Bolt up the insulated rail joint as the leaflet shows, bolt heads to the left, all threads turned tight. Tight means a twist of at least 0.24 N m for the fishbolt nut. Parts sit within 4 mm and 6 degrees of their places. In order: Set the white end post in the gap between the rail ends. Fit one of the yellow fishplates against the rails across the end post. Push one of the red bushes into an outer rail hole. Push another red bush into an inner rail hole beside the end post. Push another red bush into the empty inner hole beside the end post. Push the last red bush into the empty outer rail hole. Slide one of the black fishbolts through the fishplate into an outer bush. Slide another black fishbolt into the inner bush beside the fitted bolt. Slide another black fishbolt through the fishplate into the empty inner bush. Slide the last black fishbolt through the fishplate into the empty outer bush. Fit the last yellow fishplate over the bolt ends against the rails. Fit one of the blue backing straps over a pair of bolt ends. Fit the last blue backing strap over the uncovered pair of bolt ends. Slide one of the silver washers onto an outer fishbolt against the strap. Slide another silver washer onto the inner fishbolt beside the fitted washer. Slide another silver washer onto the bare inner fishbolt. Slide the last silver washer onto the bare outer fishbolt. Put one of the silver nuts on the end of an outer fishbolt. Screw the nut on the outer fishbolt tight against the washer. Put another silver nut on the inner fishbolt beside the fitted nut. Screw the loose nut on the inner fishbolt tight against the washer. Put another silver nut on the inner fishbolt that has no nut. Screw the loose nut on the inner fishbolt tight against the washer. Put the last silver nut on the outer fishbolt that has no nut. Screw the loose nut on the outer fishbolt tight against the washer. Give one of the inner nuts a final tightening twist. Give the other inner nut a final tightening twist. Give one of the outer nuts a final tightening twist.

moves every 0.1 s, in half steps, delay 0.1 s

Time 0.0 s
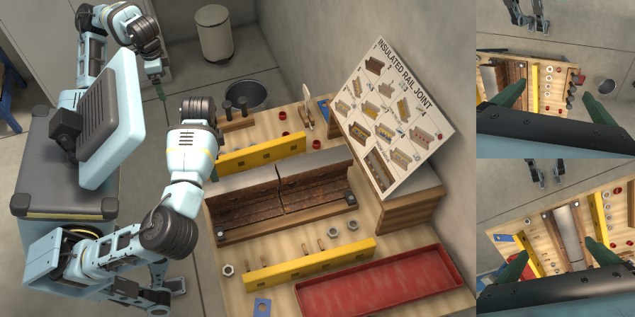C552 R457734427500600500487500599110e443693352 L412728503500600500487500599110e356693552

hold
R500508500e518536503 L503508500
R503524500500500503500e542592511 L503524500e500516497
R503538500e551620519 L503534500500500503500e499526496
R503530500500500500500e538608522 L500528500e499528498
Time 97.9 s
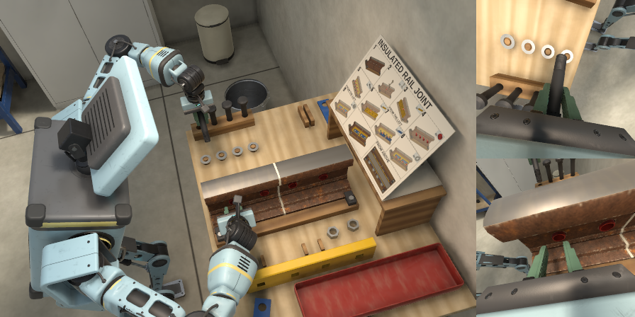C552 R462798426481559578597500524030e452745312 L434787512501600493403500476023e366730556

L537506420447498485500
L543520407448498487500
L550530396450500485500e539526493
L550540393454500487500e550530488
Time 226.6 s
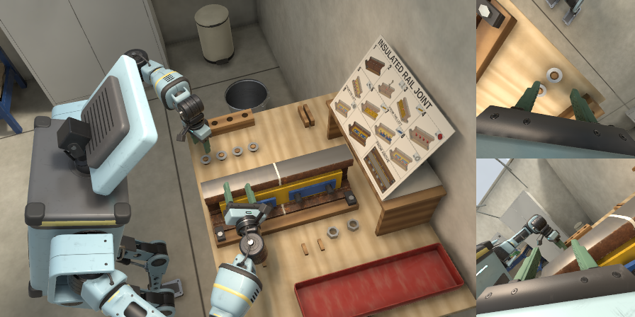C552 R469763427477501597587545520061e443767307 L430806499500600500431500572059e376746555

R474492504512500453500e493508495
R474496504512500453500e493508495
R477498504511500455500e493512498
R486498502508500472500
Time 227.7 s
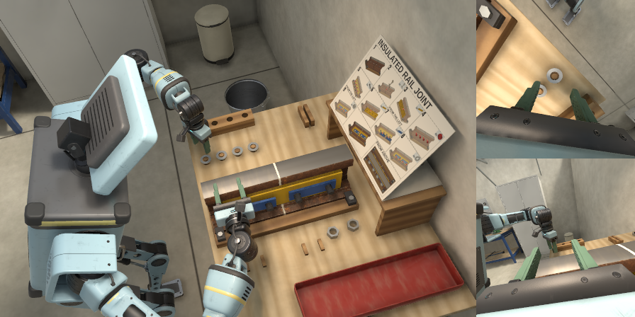C552 R462762428477500597597500523061e441770306 L430806499500600500431500572059e376746555

hold
hold
L502536499
L504570499e509522495
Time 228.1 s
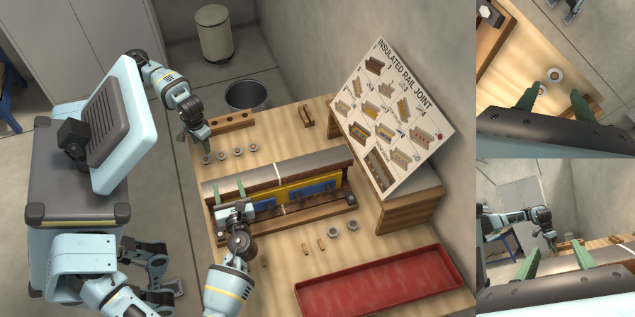C552 R462762429477500597597500523061e441770307 L430806499500600500431500572059e376746555

L504578499e510526494
L504564499502500499500e509522495
L500554500
L500542500
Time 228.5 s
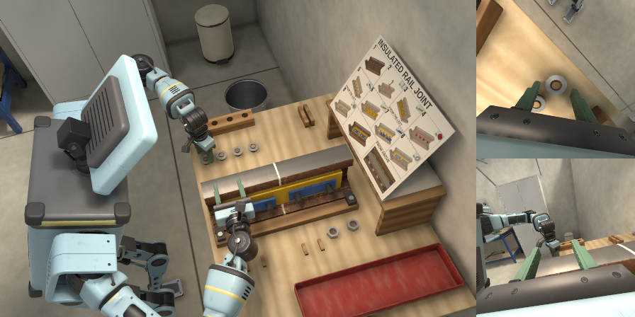C552 R462762429477500597597500523061e441770307 L431822499500600500431500572059e378751554

L499524498
hold
hold
L500500500500500500470
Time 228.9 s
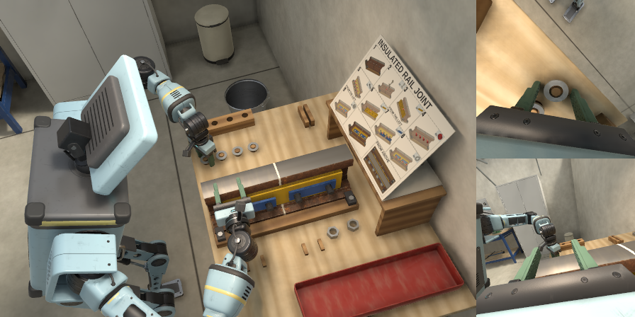C552 R462762429477500597597500523061e441770307 L431826498500600500431500572059e379754553

hold
hold
hold
hold
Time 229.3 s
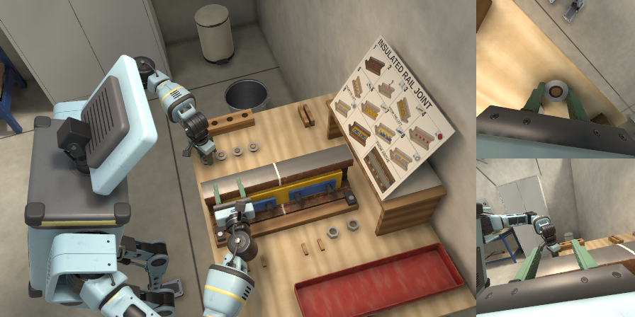C552 R462762429477500597597500523061e441770307 L431826499500600500431500572041e379754553

hold
L505464496496500498500
L509432486490502495500
L519424464475508487500
L531432444462512478500
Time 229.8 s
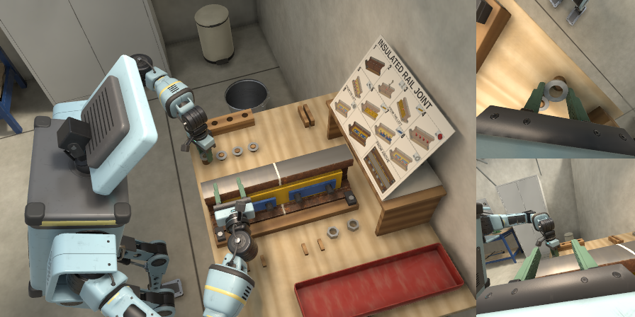C552 R462762429477500597597500523061e441770307 L432817496503600495432506573041e377751554

L537436433454514474500
L539438432454514474500
L539438432452514473500e486498505
L537438433452512473500
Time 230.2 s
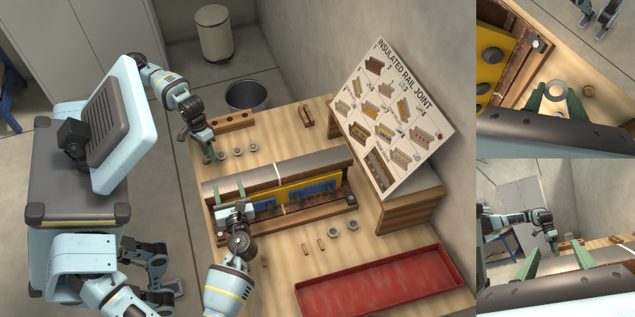C552 R462762429477500597597500523061e441770307 L440803482518590461445542572041e373750556

L536436434452512473500
L534436433451514474500
L533434434452514476500
L534434436454514474500
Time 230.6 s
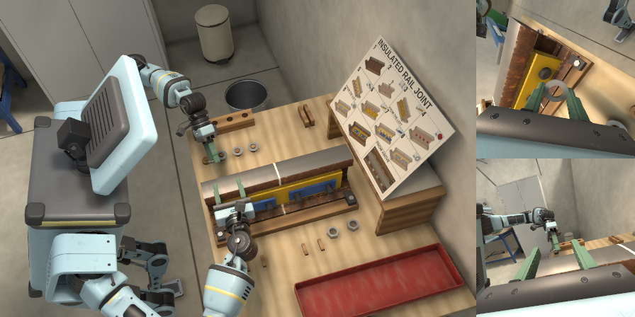C552 R462762429477500597597500523061e441770306 L447789467528566430462575555041e372752556

L533432437452514473500
L531432438452514473500
L531432438454512474500
L530434437454512474500e541568462
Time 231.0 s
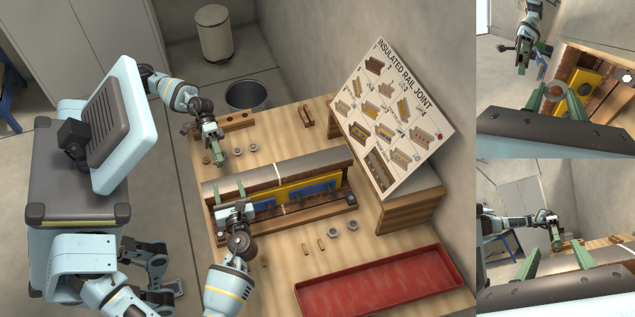C552 R462762429477500597597500523061e441770306 L454774453528531409484595527041e377761553

L530444426459512477500e553566451
L529456421469508482500e559560443
L518474447482504489500
L505492482
